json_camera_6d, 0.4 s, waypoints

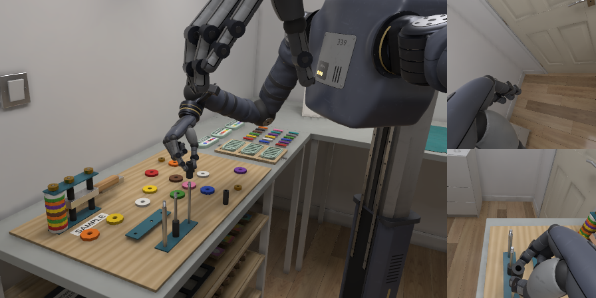R -91 42 992, 29 96 -5, -75 20 -63, 4, tips 15 33 124, 16 59 125, 7 45 63, -10 43 56, -22 42 51. L 30 -73 377, -4 94 35, 96 -7 29, 96, tips 15 12 123, 21 -106 124, 4 -106 125, -13 -107 122, -28 -104 102. Camera 1423, 4 -94 -35
{"right": {"position": [-0.091, 0.042, 0.992], "rotation": [0.591, -0.218, -0.777, -0.753, 0.195, -0.628], "gripper": 0.004, "thumb": [0.015, 0.033, 0.124], "index": [0.016, 0.059, 0.125], "middle": [0.007, 0.045, 0.063], "ring": [-0.010, 0.043, 0.056], "little": [-0.022, 0.042, 0.051]}, "left": {"position": [0.030, -0.073, 0.377], "rotation": [-0.294, -0.344, 0.892, 0.955, -0.066, 0.289], "gripper": 0.096, "thumb": [0.015, 0.012, 0.123], "index": [0.021, -0.106, 0.124], "middle": [0.004, -0.106, 0.125], "ring": [-0.013, -0.107, 0.122], "little": [-0.028, -0.104, 0.102]}}

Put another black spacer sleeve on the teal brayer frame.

{"right": {"position": [-0.091, 0.048, 0.994], "rotation": [0.592, -0.218, -0.776, -0.754, 0.192, -0.629], "gripper": 0.000, "thumb": [0.016, 0.046, 0.120], "index": [0.017, 0.047, 0.120], "middle": [0.007, 0.044, 0.063], "ring": [-0.009, 0.041, 0.057], "little": [-0.021, 0.041, 0.051]}, "left": {"position": [0.030, -0.073, 0.378], "rotation": [-0.307, -0.343, 0.887, 0.951, -0.071, 0.302], "gripper": 0.096, "thumb": [0.015, 0.012, 0.123], "index": [0.021, -0.106, 0.124], "middle": [0.004, -0.106, 0.125], "ring": [-0.013, -0.107, 0.122], "little": [-0.028, -0.104, 0.102]}}
